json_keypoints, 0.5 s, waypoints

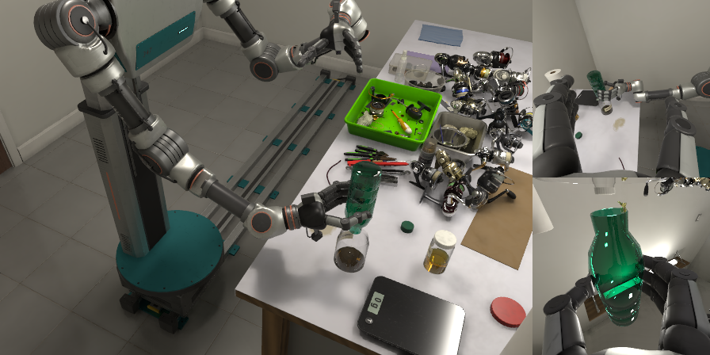R 748 -135 200, 83 50 24, -50 86 -7, 57, tips 0 -42 145, 23 32 146, 0 33 146, -23 34 146. L 553 118 404, 22 -95 -21, -97 -18 -19, 126, tips 0 76 145, 23 -74 147, 0 -74 147, -23 -74 147. Camera 895 -933 953, -33 68 -66, 89 46 2
{"right": {"points": [648.6, -195.1, 171.5, 767.7, -168.4, 203.0, 729.1, -101.5, 197.2], "thumb": [0.0, -42.0, 144.6], "index": [23.0, 32.2, 146.3], "middle": [0.0, 33.2, 146.4], "ring": [-23.0, 34.2, 146.2]}, "left": {"points": [527.5, 232.8, 428.8, 482.8, 105.3, 390.0, 624.0, 131.3, 417.4], "thumb": [0.0, 75.8, 144.9], "index": [23.0, -74.1, 146.5], "middle": [0.0, -74.1, 146.5], "ring": [-23.0, -74.1, 146.5]}}

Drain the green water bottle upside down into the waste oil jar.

{"right": {"points": [649.9, -200.0, 168.2, 766.0, -170.6, 200.0, 735.2, -116.3, 201.2], "thumb": [0.0, -21.2, 141.7], "index": [23.0, 21.2, 144.2], "middle": [0.0, 21.2, 144.4], "ring": [-23.0, 22.3, 144.2]}, "left": {"points": [527.4, 232.5, 428.8, 482.7, 105.1, 390.1, 623.8, 131.0, 417.4]}}
